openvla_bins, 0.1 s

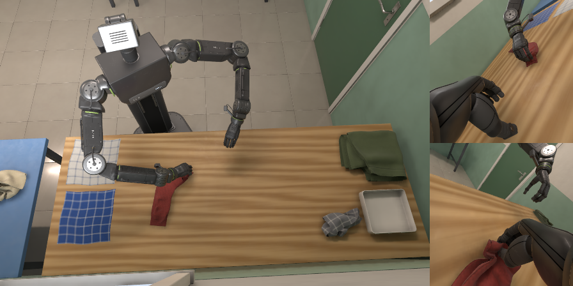R -157 146 1465, 14 28 95, 82 -57 5, 0, tips 9 43 100, 19 50 105, 4 53 106, -11 47 103, -24 47 92. L 71 -16 1429, -6 50 87, 38 -79 48, 52, tips 12 -7 105, 18 -71 105, 3 -72 105, -11 -72 102, -23 -72 92. Base. Camera 2217, 0 -38 -92

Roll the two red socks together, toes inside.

126 128 125 134 137 124 0 128 128 128 128 128 128 128 128 127 128 127 129 128 127 128 128 128 128 128 128 128 166 128 128 128 128 128 128 128 128 128 128 128 128 128 128 128 128 128 128
